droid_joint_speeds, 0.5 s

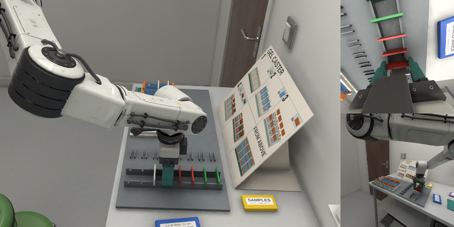R joints 68 86 -120 102 -101 62 -142, 710 -131 49, 0 0 -100, -1 -100 0, 59. Torso joints 556. Base. Camera 686 -802 707, 3 82 -57, 100 0 5

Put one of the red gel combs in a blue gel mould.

[0.00, 0.00, 0.00, 0.00, 0.00, 0.00, 0.00, 0.48, -0.001, 0.000, 0.000, 0.000]
